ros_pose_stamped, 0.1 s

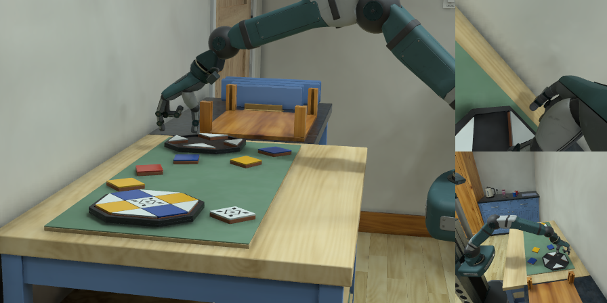R 762 26 57, 3 -13 -99, 98 19 0, 42, tips 15 8 125, 15 87 125, 6 44 74. Camera -49 1632 408, 38 -90 -22, -92 -39 2
pose: {position: {x: 0.7616, y: 0.0257, z: 0.0573}, orientation: {x: 0.634, y: 0.771, z: -0.040, w: 0.050}}
gripper: {position: 0.0424}
thumb: {thumb_x: 0.0150, thumb_y: 0.0077, thumb_z: 0.1246}
index: {index_x: 0.0151, index_y: 0.0865, index_z: 0.1254}
middle: {middle_x: 0.0063, middle_y: 0.0436, middle_z: 0.0743}

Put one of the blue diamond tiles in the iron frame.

pose: {position: {x: 0.7390, y: 0.0611, z: 0.0652}, orientation: {x: 0.615, y: 0.786, z: -0.038, w: 0.050}}
gripper: {position: 0.0440}
thumb: {thumb_x: 0.0151, thumb_y: 0.0065, thumb_z: 0.1246}
index: {index_x: 0.0152, index_y: 0.0874, index_z: 0.1254}
middle: {middle_x: 0.0063, middle_y: 0.0436, middle_z: 0.0744}
